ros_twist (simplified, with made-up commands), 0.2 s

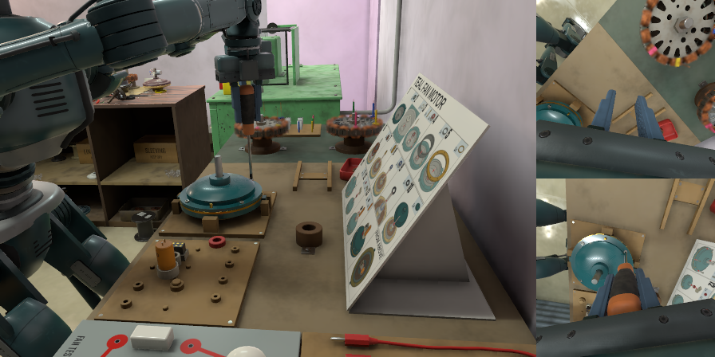R 443 105 189, -1 0 -100, 91 41 -1, 29. L 407 349 196, 0 0 -100, 82 58 0, 30. Base. Camera 616 -747 386, -15 92 -36, 99 14 -5

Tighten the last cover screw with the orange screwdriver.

right_twist: {linear: {x: -0.002, y: -0.003, z: 0.010}, angular: {x: -0.01, y: 0.01, z: -1.95}}
right_gripper: {position: 0.000}
left_twist: {linear: {x: 0.000, y: 0.000, z: 0.000}, angular: {x: 0.00, y: 0.00, z: 0.00}}
left_gripper: {position: 0.030}
cmd_vel: {linear: {x: 0.000, y: 0.000}, angular: {z: 0.00}}
